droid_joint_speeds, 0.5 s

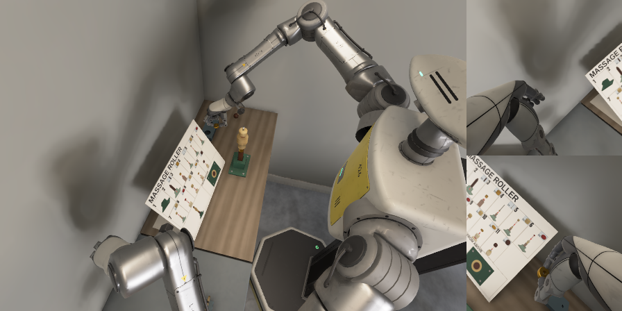R joints 94 64 -115 97 -112 24 -129, 646 -234 213, 1 0 -100, 93 36 1, 9, tips 17 34 122, 18 71 123, 7 49 68, -11 46 60. L joints 23 53 -2 126 48 -98 36, 582 398 340, 0 0 -100, -100 0 0, 104, tips 9 10 133, 25 -112 135, 7 -113 135, -11 -113 131. Torso joints 838. Base. Camera 302 432 982, 21 -56 -80, -91 -40 4

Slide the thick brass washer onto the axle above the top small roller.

[0.34, 0.40, -0.09, 0.45, 0.37, 0.10, -0.49, 1.00, 0.000, 0.000, 0.000, 0.000, 0.000, 0.000, 0.000, 0.000, 0.000, 0.000, 0.000, 0.000, 0.00, 0.00, 0.00, 0.00, 0.00, 0.00, 0.00, 0.00, 0.000, 0.000, 0.000, 0.000, 0.000, 0.000, 0.000, 0.000, 0.000, 0.000, 0.000, 0.000, 0.001, 0.000, 0.000, 0.000]
